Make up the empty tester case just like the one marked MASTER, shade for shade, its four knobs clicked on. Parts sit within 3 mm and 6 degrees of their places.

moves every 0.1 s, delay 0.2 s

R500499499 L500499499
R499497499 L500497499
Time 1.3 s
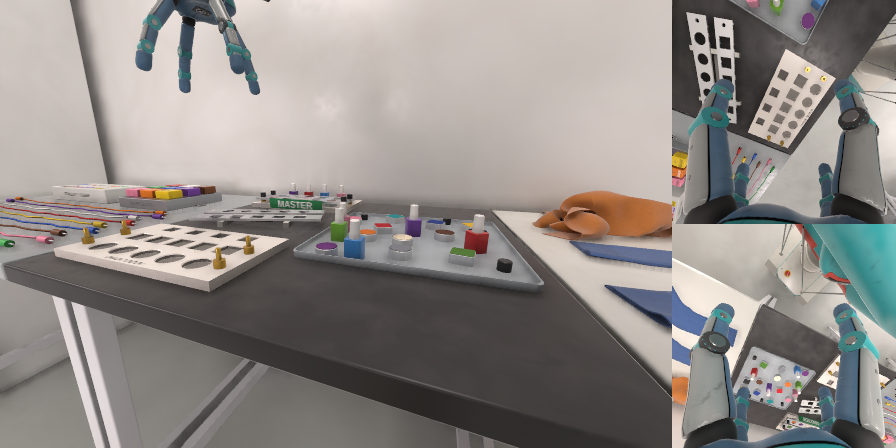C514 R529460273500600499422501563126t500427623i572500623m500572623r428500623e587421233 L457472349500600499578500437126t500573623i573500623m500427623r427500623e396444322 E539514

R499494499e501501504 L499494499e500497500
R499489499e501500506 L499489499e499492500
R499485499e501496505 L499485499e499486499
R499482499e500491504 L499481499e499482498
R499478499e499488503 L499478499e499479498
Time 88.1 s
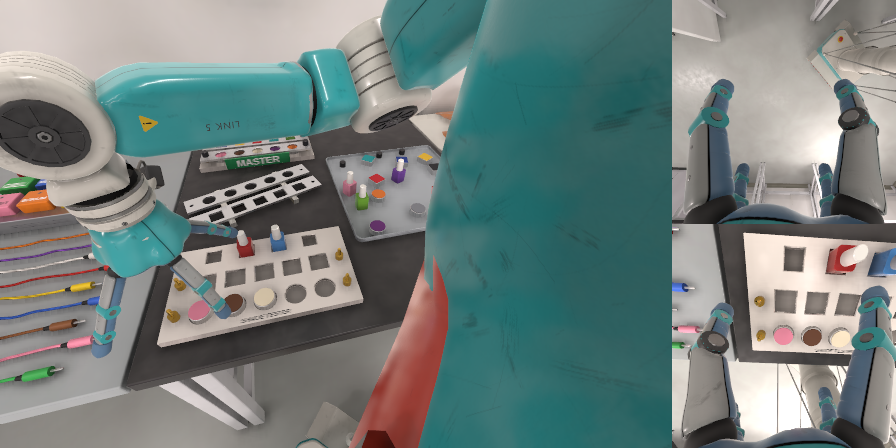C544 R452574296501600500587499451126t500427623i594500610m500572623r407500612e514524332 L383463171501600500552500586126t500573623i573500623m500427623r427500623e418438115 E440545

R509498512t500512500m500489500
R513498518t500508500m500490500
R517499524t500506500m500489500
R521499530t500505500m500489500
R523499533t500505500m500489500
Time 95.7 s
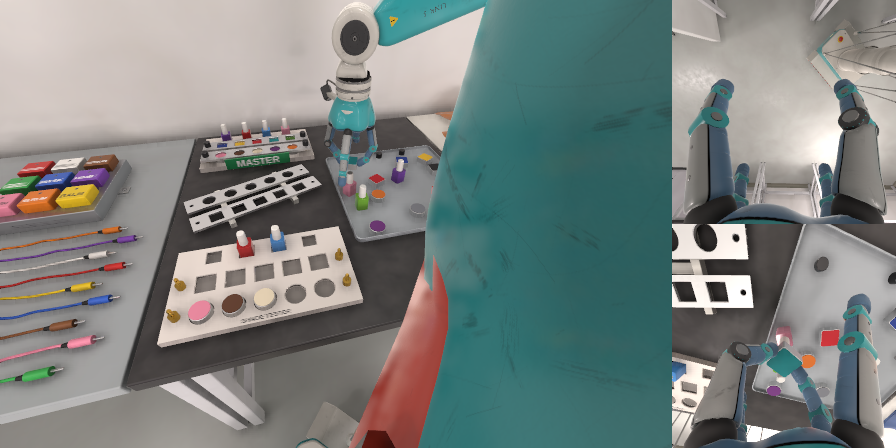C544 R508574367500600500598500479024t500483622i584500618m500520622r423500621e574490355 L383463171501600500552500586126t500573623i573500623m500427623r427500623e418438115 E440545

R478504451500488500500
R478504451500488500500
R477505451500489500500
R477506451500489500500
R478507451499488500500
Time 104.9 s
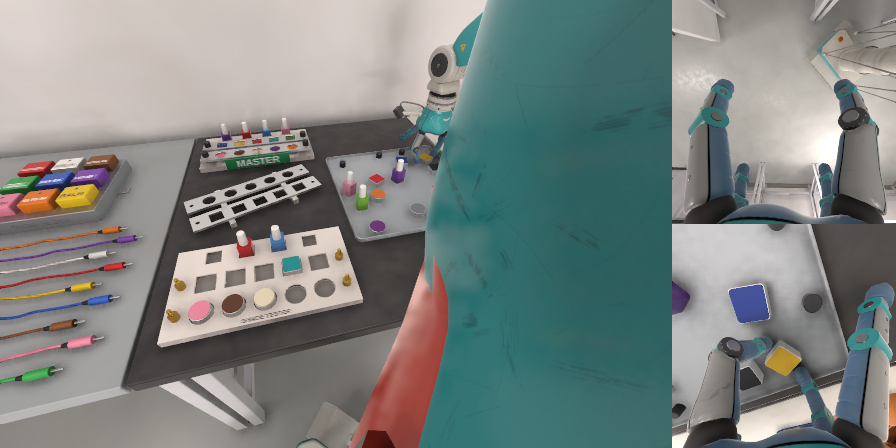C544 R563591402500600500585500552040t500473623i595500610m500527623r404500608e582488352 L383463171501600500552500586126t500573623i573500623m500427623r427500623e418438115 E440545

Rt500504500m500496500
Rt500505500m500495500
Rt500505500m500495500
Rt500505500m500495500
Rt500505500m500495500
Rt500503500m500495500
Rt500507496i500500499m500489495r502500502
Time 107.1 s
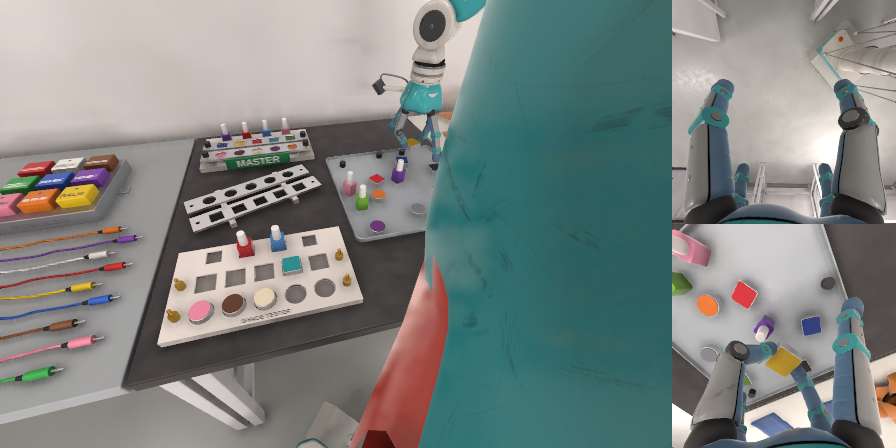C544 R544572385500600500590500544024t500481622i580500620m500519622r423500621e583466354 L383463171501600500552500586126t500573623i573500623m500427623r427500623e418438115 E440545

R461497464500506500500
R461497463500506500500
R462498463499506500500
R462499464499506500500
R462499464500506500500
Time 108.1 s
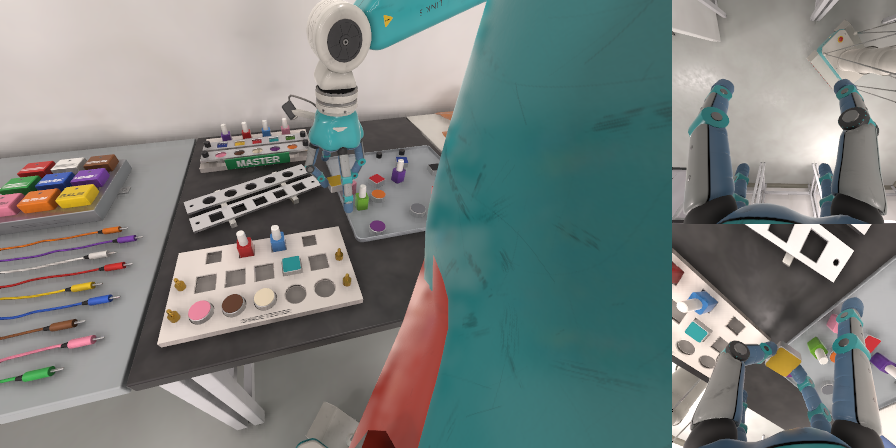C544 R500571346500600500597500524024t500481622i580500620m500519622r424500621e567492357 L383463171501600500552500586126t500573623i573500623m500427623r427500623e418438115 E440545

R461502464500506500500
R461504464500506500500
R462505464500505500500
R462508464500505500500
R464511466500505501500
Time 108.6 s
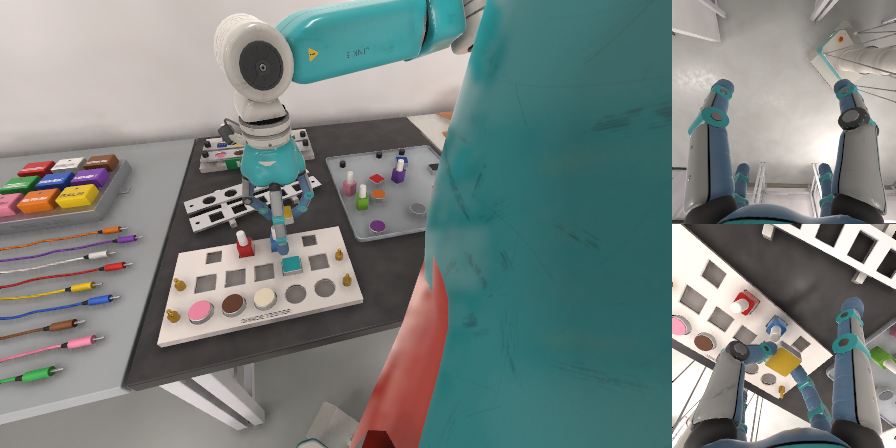C544 R480572329500600500599500515024t500481622i580500620m500519622r424500621e545509353 L383463171501600500552500586126t500573623i573500623m500427623r427500623e418438115 E440545

R473517475500504501500
R483521485500503500500
R493518493
R499511497
R501504499
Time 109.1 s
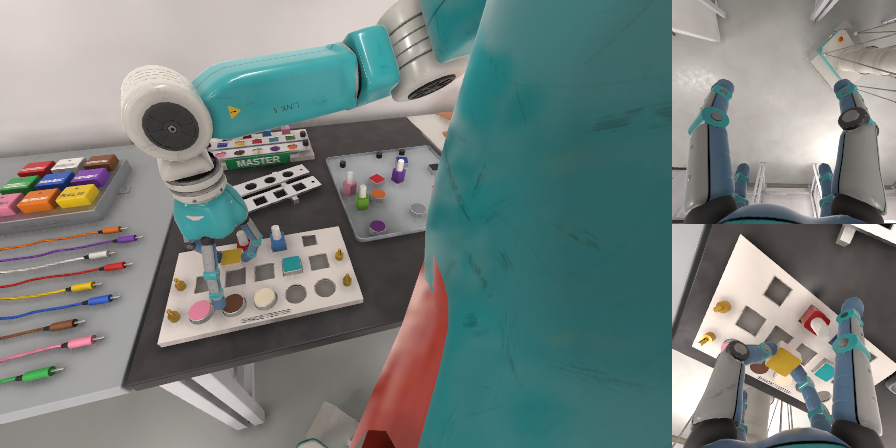C544 R461581312500600500600500505024t500481622i580500620m500519622r424500621e526519343 L383463171501600500552500586126t500573623i573500623m500427623r427500623e419438115 E440545

R500500500
R500499500
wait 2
Rr489500494
hold
Rr489500493
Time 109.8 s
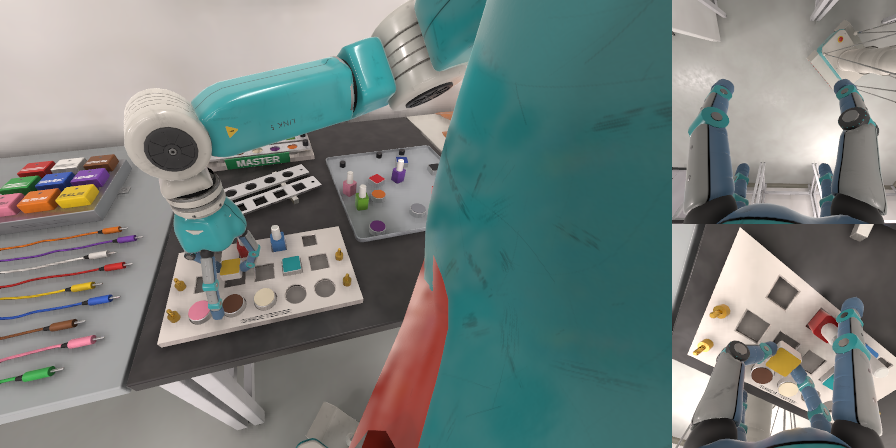C544 R460584311500600500600500505024t500481622i580500620m500519622r424500621e526520341 L383463171501600500552500586126t500573623i573500623m500427623r427500623e418438115 E440545

Rr491500493
Rr491500493
Rr491500492
Rr493500494
hold
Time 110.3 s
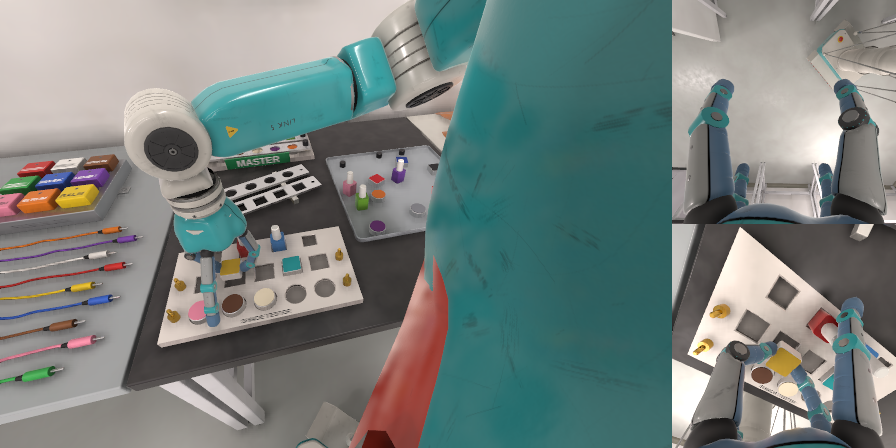C544 R460584311500600500600500505024t500481622i580500620m500519622r409500612e526520341 L383463171501600500552500586126t500573623i573500623m500427623r427500623e418438115 E440545

hold
R500502501500497500500
R499505501500494499500
R499509501
R500511500
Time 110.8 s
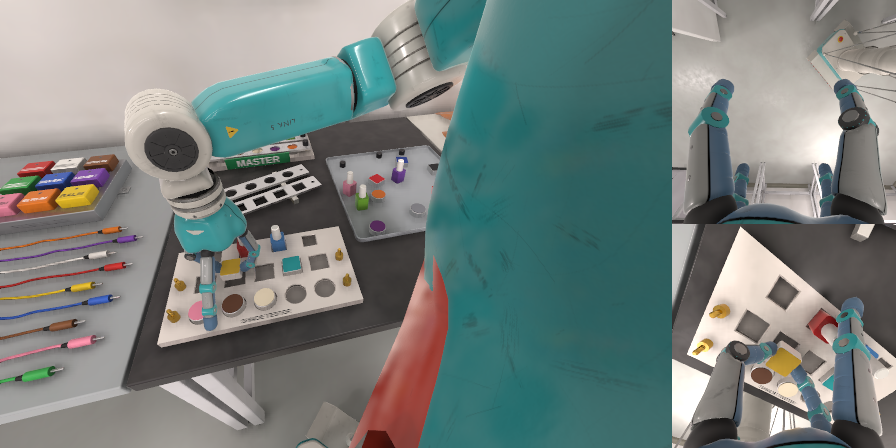C544 R460585311500600500600500507024t500481622i580500620m500519622r402500607e526520341 L383463171501600500552500586126t500573623i573500623m500427623r427500623e418438115 E440545

R501508500
R501504500
hold
hold
hold
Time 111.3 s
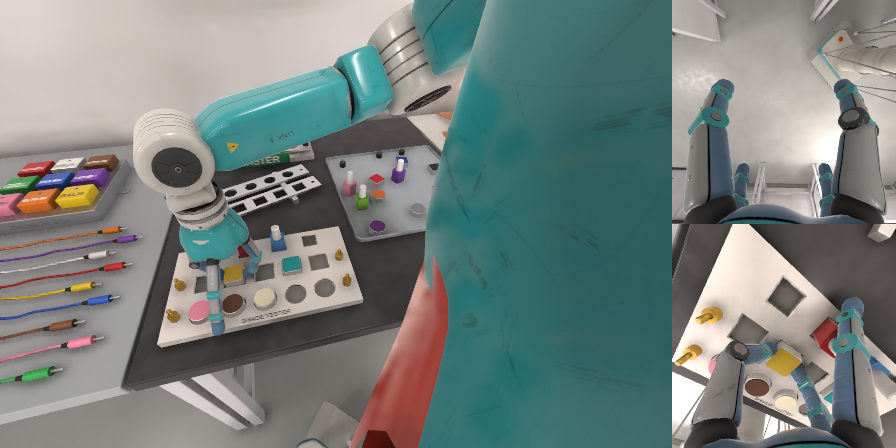C544 R460589312501600500599499511024t500481622i580500620m500519622r402500607e525521340 L383463171501600500552500586126t500573623i573500623m500427623r427500623e418438115 E440545

Rt500510495i502500499m500485493
Rt500499500i501500500m500499500
R500500500t500498500m500501500
Rt500498500m500503500
Rt500497500m500503500
Rm500503500
Ri502500499
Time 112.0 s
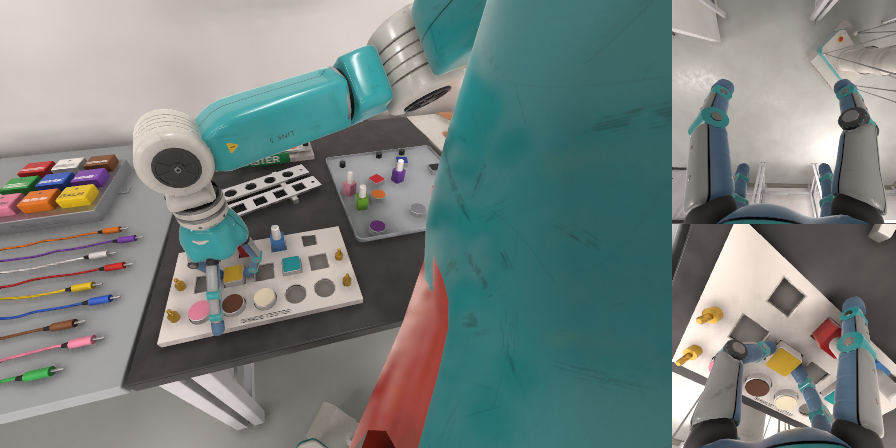C544 R460589312501600500599499511028t500479622i581500620m500521623r402500607e525521340 L383463171501600500552500586126t500573623i573500623m500427623r427500623e418438115 E440545

Rt500497501m500503501
Ri502500499
R501499500t500497501m500503501
hold
hold
R501497500
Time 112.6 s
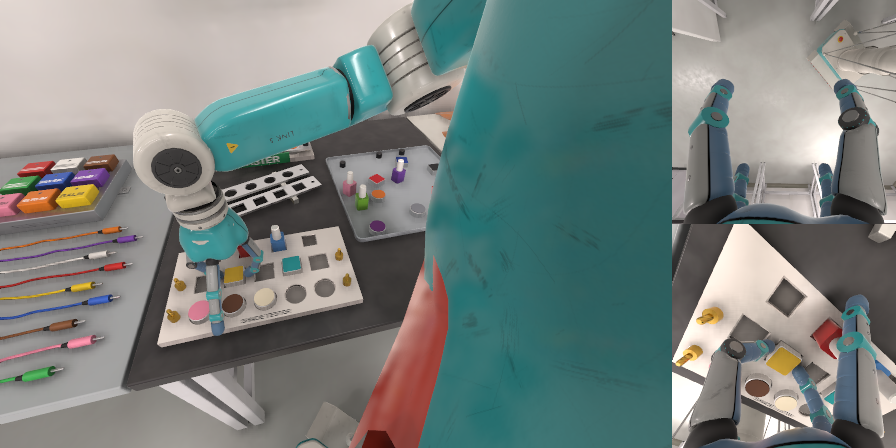C544 R460589312501600500599499511033t500477623i583500619m500523623r402500607e525521340 L383463171501600500552500586126t500573623i573500623m500427623r427500623e418438115 E440545

R501494500
R501489500i504500497r501500501
R502484501i506500496m500499500
R507480505i510500493m500499500
R514478511r501500501
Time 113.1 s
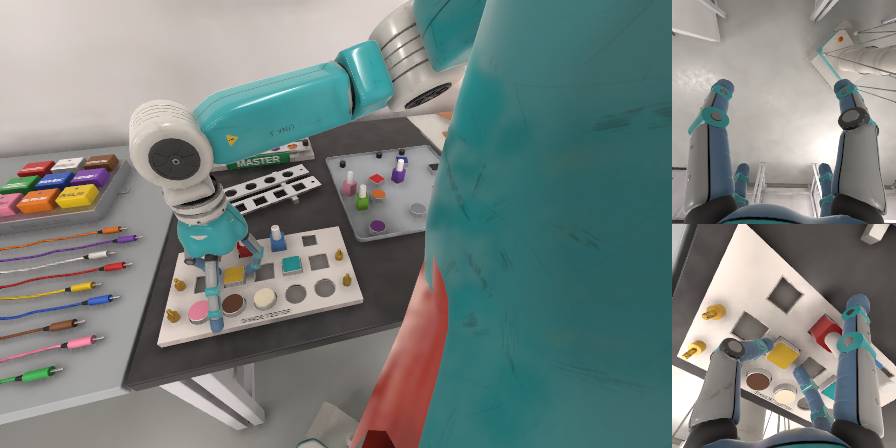C544 R460587312501600500599499510036t500475623i584500618m500525623r402500607e525521341 L383463171501600500552500586126t500573623i573500623m500427623r427500623e418438115 E440545

R524479519i505500496e526490516
R532482525i503500497m500501500
R538485529501501500500i503500497
R539488531i504500497
R539490531i504500497
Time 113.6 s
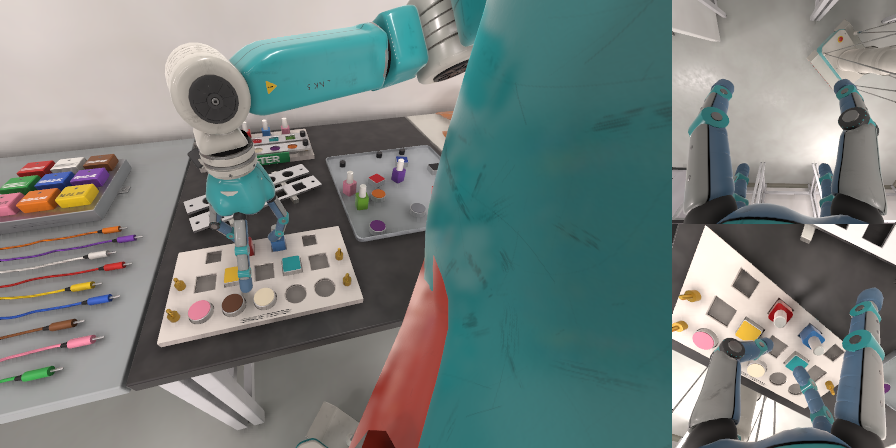C544 R472576321501600500600499510036t500475623i590500614m500524623r404500608e536515348 L383463171501600500552500586126t500573623i573500623m500427623r427500623e418438115 E440545

R539491531
R539493531499501500500i503500497
R539494531i503500497
R539494531500501500500i503500497
R539495531
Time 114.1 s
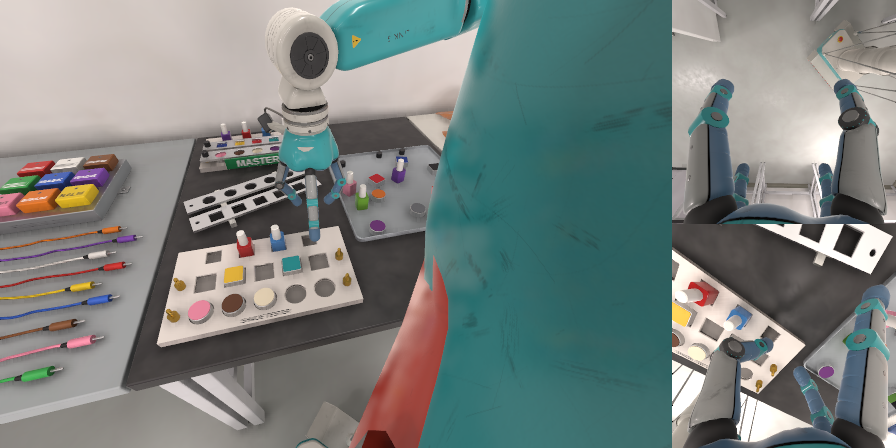C544 R494572338501600500600499508036t500475623i593500611m500525623r404500608e559501355 L383463171501600500552500586126t500573623i573500623m500427623r427500623e418438115 E440545

R539497532
R539499532500501500500
R538504531
R536512530
R528519524500501501500
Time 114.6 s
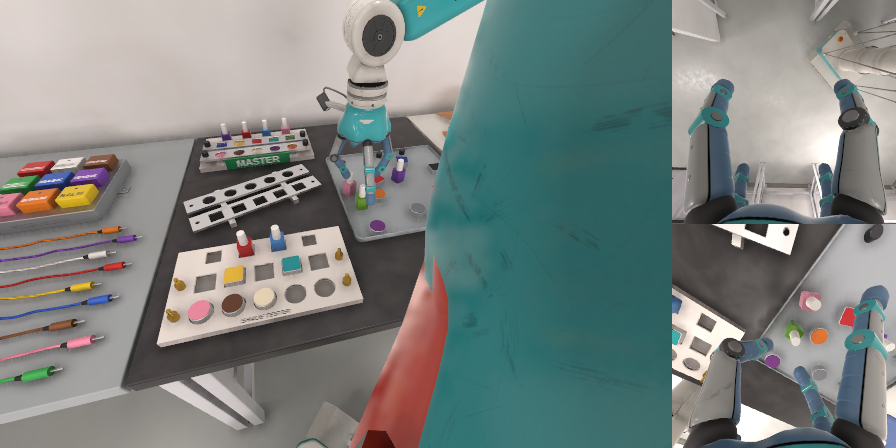C544 R516571355500600500600500507036t500475623i593500611m500525623r404500608e577482356 L383463171501600500552500586126t500573623i573500623m500427623r427500623e418438115 E440545

R516525514
R507524505
R502515501
R500507500
hold
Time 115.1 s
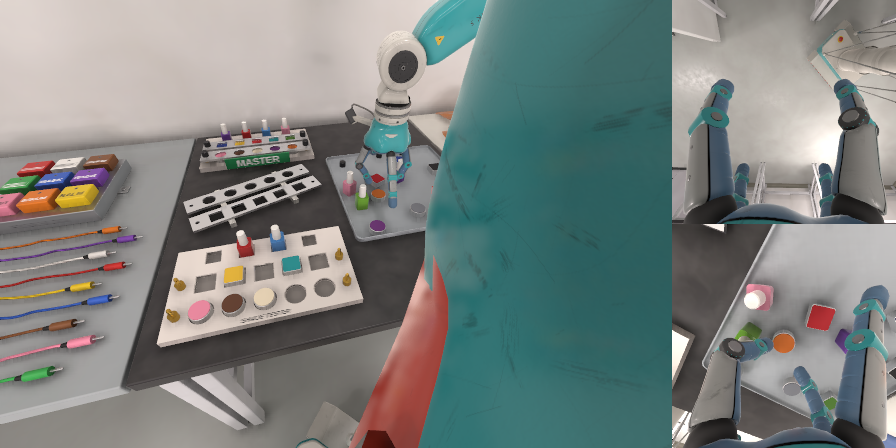C544 R526582364500600500600500506036t500475623i593500611m500525623r404500608e582481354 L383463171501600500552500586126t500573623i573500623m500427623r427500623e418438115 E440545

hold
R501499500
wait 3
R500502500t500497500m500503500
R500505500
R500508500m500502500
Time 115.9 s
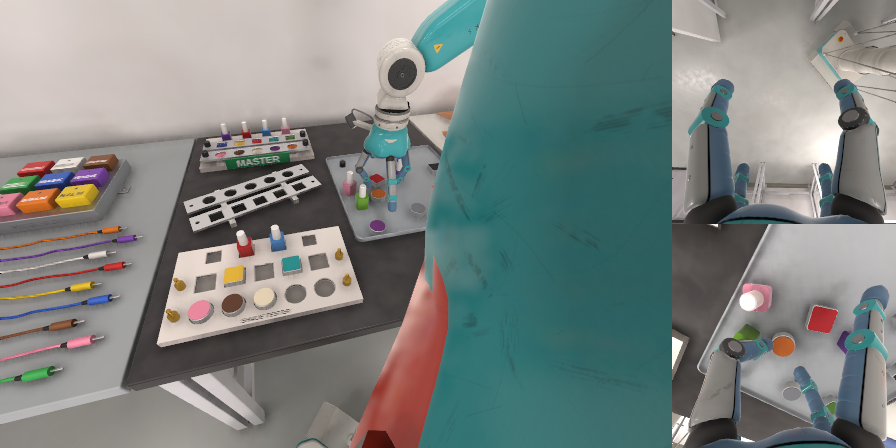C544 R526583364500600500600500506036t500475623i593500611m500525623r404500608e581483353 L383463171501600500552500586126t500573623i573500623m500427623r427500623e418438115 E440545

R500510499
R500511499
R500510500
R501507500
R501503500
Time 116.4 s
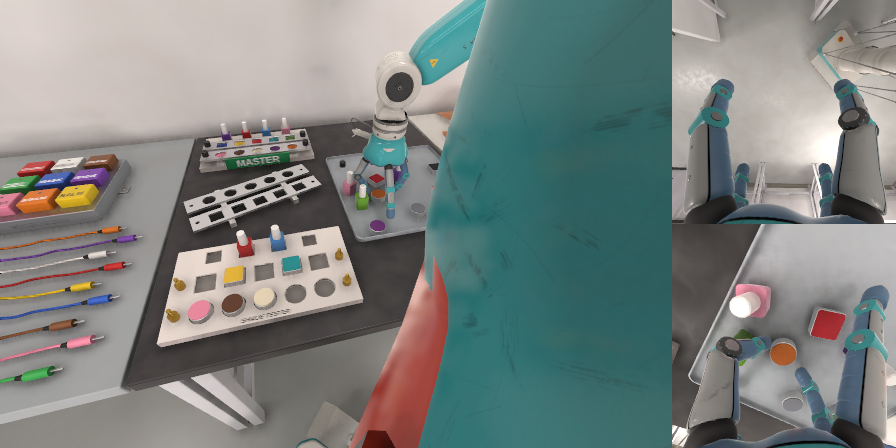C544 R526588364500600500600500506042t500472623i593500611m500527623r404500608e581487353 L383463171501600500552500586126t500573623i573500623m500427623r427500623e418438115 E440545

hold
R500499500
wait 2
Rt500504500m500496500
Rt500505500m500495500
Rt500505500m500495500
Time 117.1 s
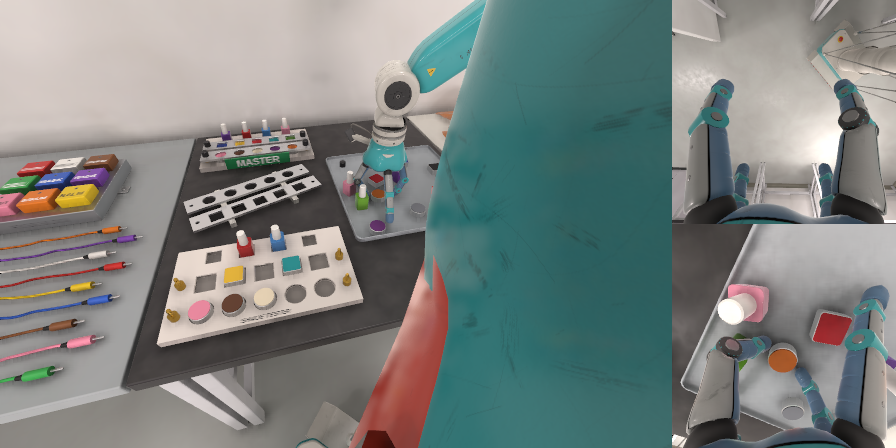C544 R526591364500600500600500506042t500472623i593500611m500527623r404500608e580489352 L383463171501600500552500586126t500573623i573500623m500427623r427500623e418438115 E440545

Rt500505500m500495500
Rt500505500m500495500
Rt500505500m500495500
Rt500504498m500493497r500500501
Rt500512493i501500499m500481490r502500502
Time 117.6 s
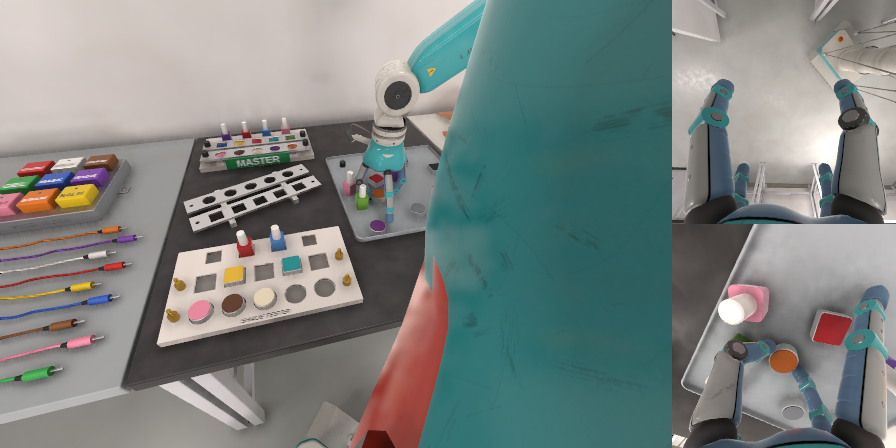C544 R526591364500600500600500506029t500479623i593500611m500522624r404500608e580489352 L383463171501600500552500586126t500573623i573500623m500427623r427500623e418438115 E440545

Rt500519489i498500502m500471482r505500504
Rt500521487i496500504m500470480r505500504
Rt500521488i495500504m500470481r505500504
R500496500i495500503r505500504
R500492500i495500503r505500504
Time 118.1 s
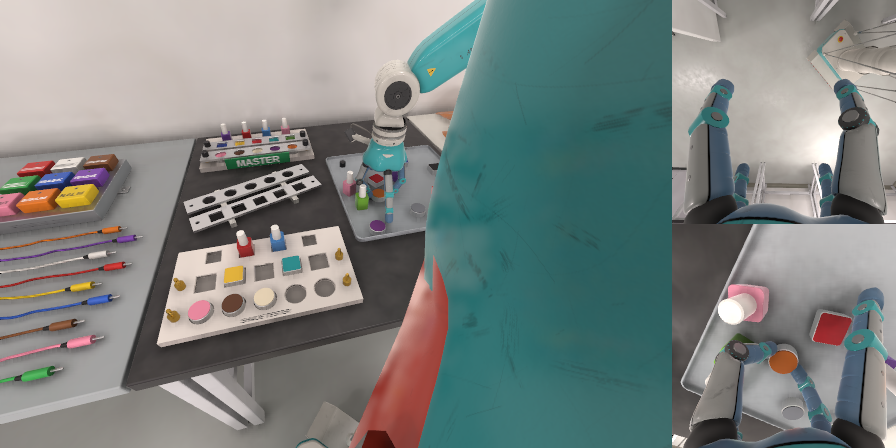C544 R526591364500600500600500506025t500481622i590500614m500519622r408500612e580489352 L383463171501600500552500586126t500573623i573500623m500427623r427500623e418438115 E440545

R501487499r506500504
R501482499i494500503r506500504
R500474498i494500503r506500504
R498468495i494500503r506500503
R494465486500502500500i494500503r506500503
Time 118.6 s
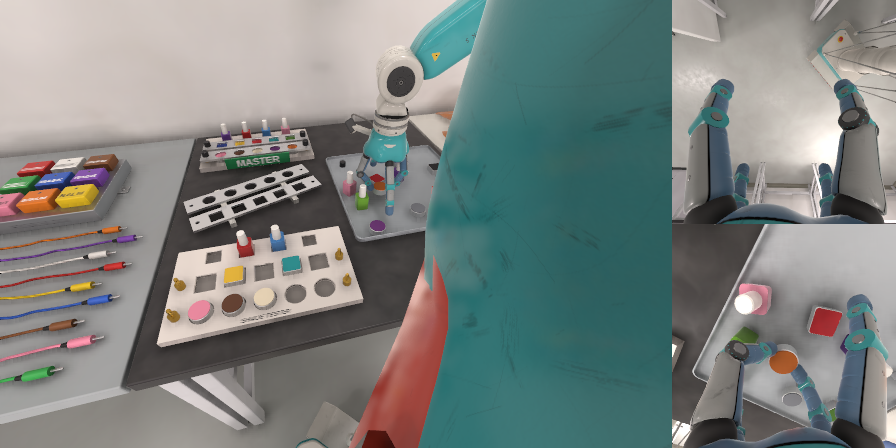C544 R526584364500600500600500506025t500481622i582500618m500519622r416500617e581485353 L383463171501600500552500586126t500573623i573500623m500427623r427500623e418438115 E440545

R489467475500505499500
R485477466500506499500r504500502
R482489460499507500500
R480498457499508500500
R479503457500508500500
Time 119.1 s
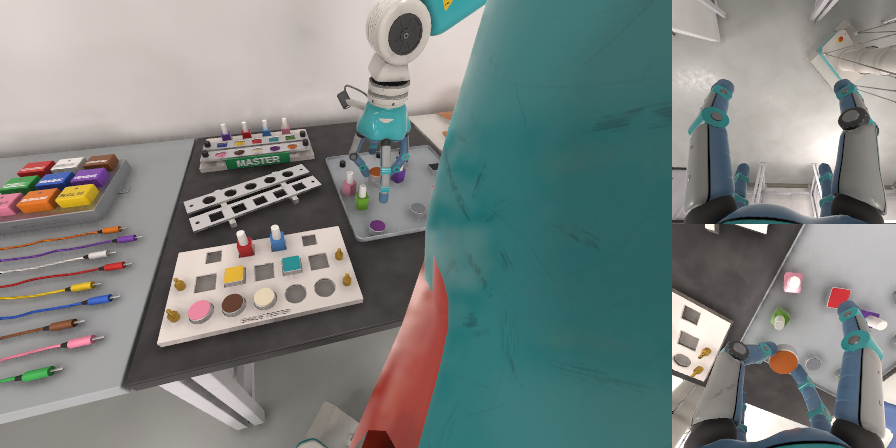C544 R520570352500600500600500499025t500481622i576500622m500519622r423500621e581475354 L383463171501600500552500586126t500573623i573500623m500427623r427500623e418438115 E440545

R479506457500508500500
R480508457500508500500
R480509458500508500500
R480511458500508500500
R480512458500507500500
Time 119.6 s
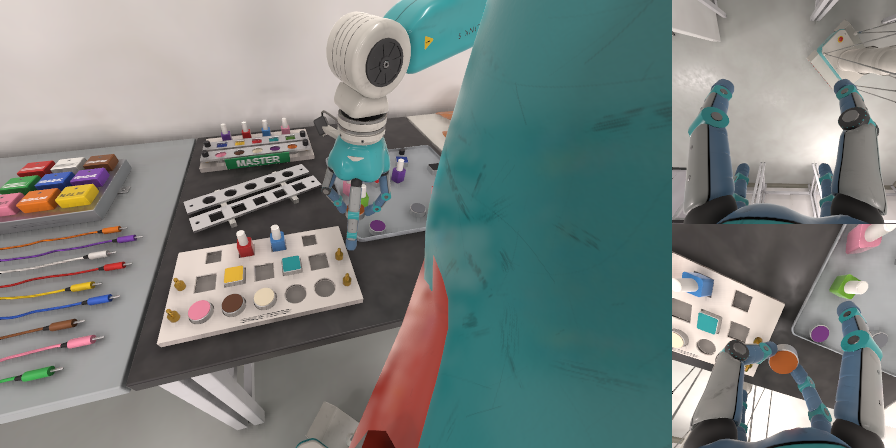C544 R508573328500600500599500484025t500481622i575500622m500519622r424500622e574496353 L383463171501600500552500586126t500573623i573500623m500427623r427500623e418438115 E440545

R481513460500507500500
R484515467500506501500
R489516477500504500500
R495513488500502500500
R498508496
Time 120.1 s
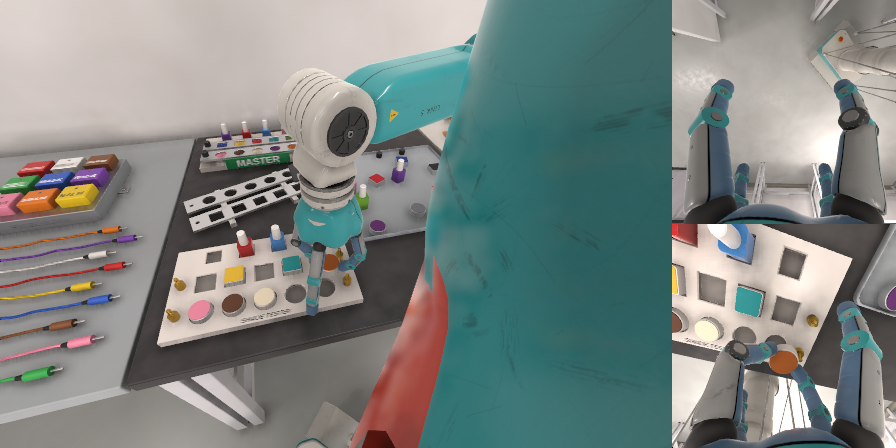C544 R498580308500600500596500471025t500481622i575500622m500519622r424500622e562518344 L383463171501600500552500586126t500573623i573500623m500427623r427500623e418438115 E440545

R501504499
hold
hold
R500499500
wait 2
Ri507500497r493500496
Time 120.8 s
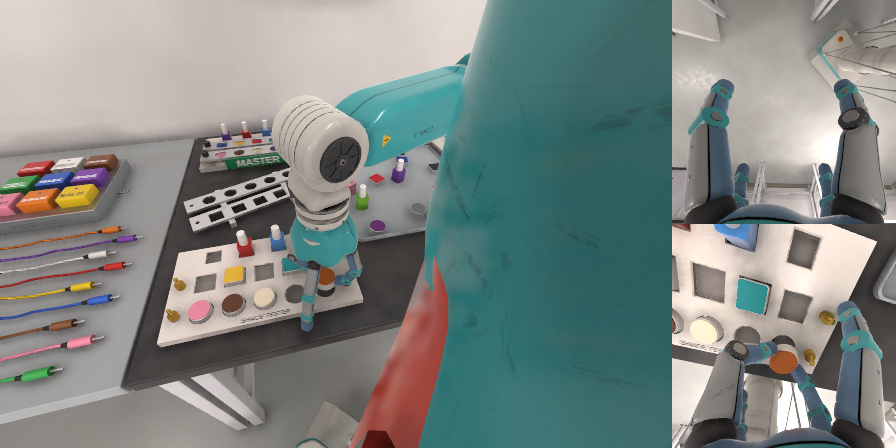C544 R497584306500600500595500470025t500481622i575500622m500519622r424500622e560522341 L383463171501600500552500586126t500573623i573500623m500427623r427500623e418438115 E440545

Ri512500493r488500493
Ri512500493r488500493
Ri510500493r488500492
Ri510500492r489500492
Ri509500493r491500492
Ri508500493r494500494
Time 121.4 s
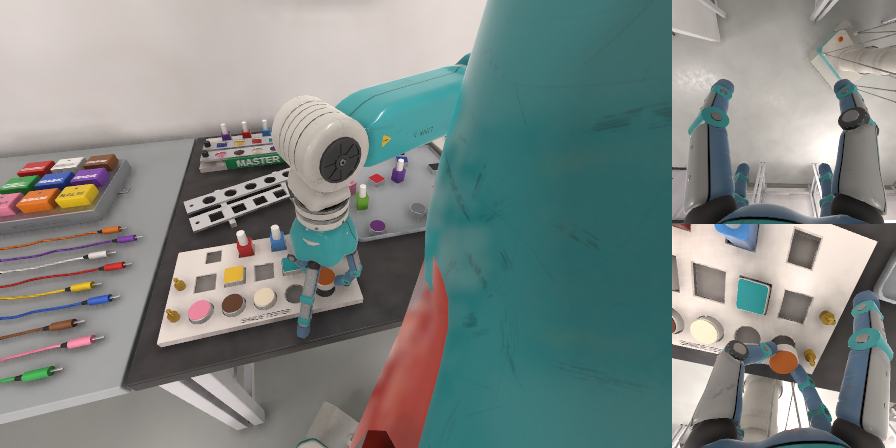C544 R497584306500600500595500470025t500481622i589500614m500519622r410500613e560522341 L383463171501600500552500586126t500573623i573500623m500427623r427500623e418438115 E440545

hold
hold
R499501500
R498504500500500499500
R499509500
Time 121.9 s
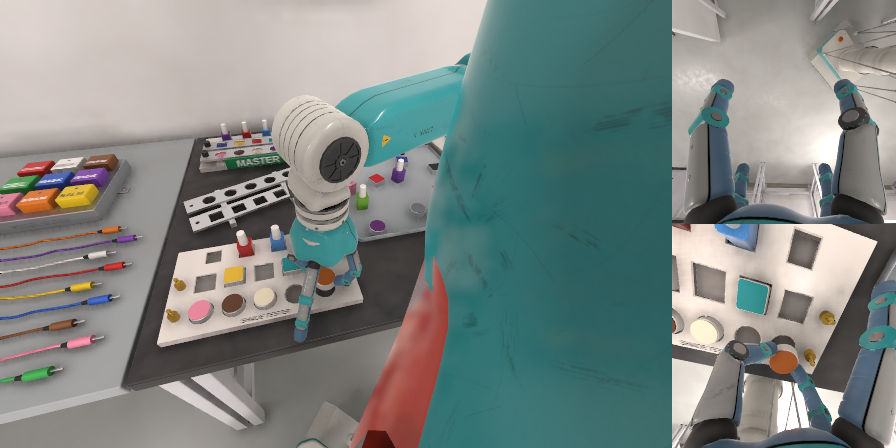C544 R497584306500600500595500470025t500481622i598500607m500519622r404500608e560522341 L383463171501600500552500586126t500573623i573500623m500427623r427500623e418438115 E440545

R500511500
R501508500
R501504500
hold
hold
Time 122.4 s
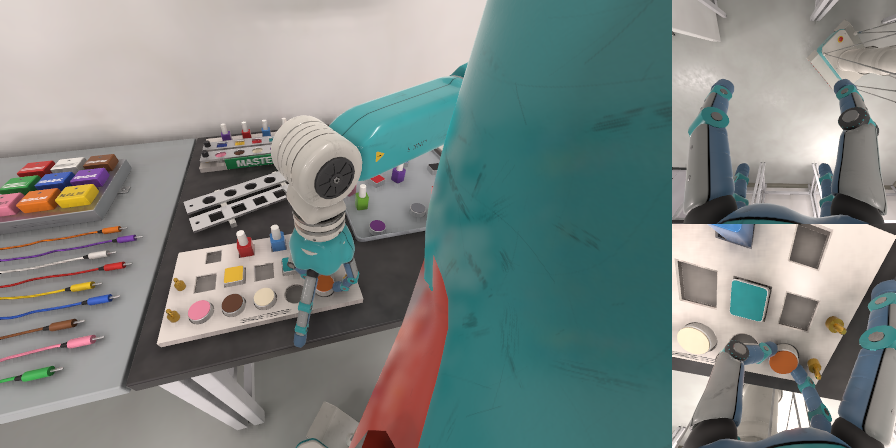C544 R496589306501600500595499470025t500481622i597500607m500519622r404500608e559523340 L383463171501600500552500586126t500573623i573500623m500427623r427500623e418438115 E440545

Rt500516492m500476487r498500499
Rt500506498m500491497r499500500
Rt500499500m500501500r501500501
Rt500498500m500502500
R500500500t500497500m500503500
Rt500496500m500504500
Rt500494500i499500501m500506500
Rt500493501m500507501
